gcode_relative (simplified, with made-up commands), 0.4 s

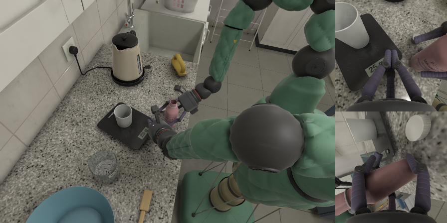R 479 -136 50, 73 43 -53, -15 -66 -73, 76. L 542 -97 54, 39 -73 -57, -63 -66 41, 2. Camera 499 354 740, -3 -60 -80, -99 -8 10

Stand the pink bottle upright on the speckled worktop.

T1 G91 G1 X-0.4 Y0.6 Z23.9 A0.0 B0.0 C0.0 S68.9
T2 G91 G1 X-0.8 Y58.8 Z51.1 A-0.8 B-0.4 C-1.0 S40.6
